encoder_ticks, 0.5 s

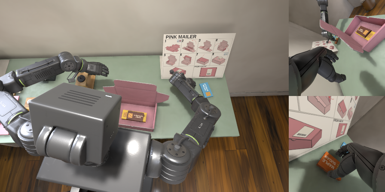R joints 52 33 -80 66 25 -76 110, 580 -306 28, 1 -2 -100, 48 -88 2, 57, tips 13 7 105, 17 75 106, 3 78 105, -11 79 102, -23 79 90. L joints 62 69 -75 119 89 -44 -48, 459 190 231, 31 0 -95, -9 100 -2, 50, tips 12 -8 105, 17 -71 105, 3 -71 106, -10 -71 102, -23 -72 92. Torso joints 895. Base. Camera 39 -129 1042, 38 7 -92, 18 -98 0
2636,2424,1138,2795,2334,1188,3299,57,13,7,105,17,75,106,3,78,105,-11,79,102,-23,79,90,2749,2833,1193,3398,3061,1545,1502,50,12,-8,105,17,-71,105,3,-71,106,-10,-71,102,-23,-72,92,895,0,0,2048

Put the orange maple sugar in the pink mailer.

2621,2397,1136,2740,2323,1219,3298,66,13,0,104,17,78,105,3,79,105,-11,79,102,-23,80,90,2749,2831,1193,3396,3062,1544,1501,50,12,-9,104,17,-71,105,3,-71,105,-10,-71,102,-23,-72,92,895,0,0,2048
